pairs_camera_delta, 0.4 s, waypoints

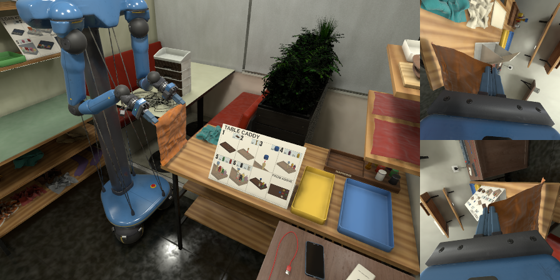R -275 -92 1240, 75 66 -5, -46 57 68, 2. L -158 -210 1421, 74 67 -5, 46 -57 -68, 2. Base. Camera 915, 2 -83 -56

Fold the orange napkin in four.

R: position x=-2 y=-11 z=-6 rotation rx=-0.2 ry=+0.1 rz=-0.2 grip=-2 | L: position x=-2 y=-12 z=-7 rotation rx=+0.0 ry=+0.0 rz=-0.1 grip=-2 | base forward=+0 left=+0 turn_left=+0.0
